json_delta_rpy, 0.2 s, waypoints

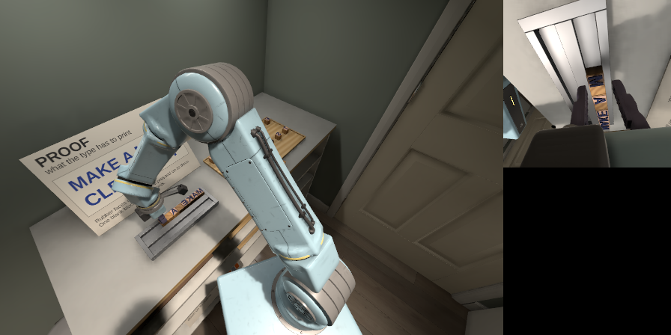R 382 337 63, -1 0 -100, 87 49 -1, 34. Head -18 49. Camera 14 160 645, 63 -21 -75, -31 -95 0

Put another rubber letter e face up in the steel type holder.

{"arm": {"position": {"x": 13.8, "y": -18.3, "z": 7.9}, "rotation": {"roll": -0.1, "pitch": 0.1, "yaw": 0.0}}}
